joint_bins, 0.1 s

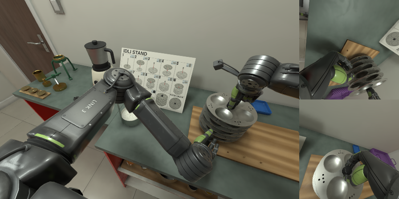R joints 106 35 -102 101 66 -87 95, 551 -167 183, 0 1 -100, 88 -47 0, 21, tips 14 27 124, 24 63 125, 5 63 124, -10 41 57, -21 41 52. L joints 88 5 -109 121 -153 83 104, 423 -99 115, 91 -42 -4, 4 -1 100, 13, tips 15 -33 124, 21 -61 125, 4 -61 125, -13 -61 121, -28 -63 110. Torso joints 428. Base. Camera 101 26 542, 68 25 -68, 34 -94 0

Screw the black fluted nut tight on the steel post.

129 114 124 110 141 110 160 17 129 128 128 128 128 128 128 128 128 127 129 127 128 129 127 128 128 128 128 128 128 128 35 128 128 128 128 128 128 128 128 128 128 128 128 128 128 128 128 128 128 128
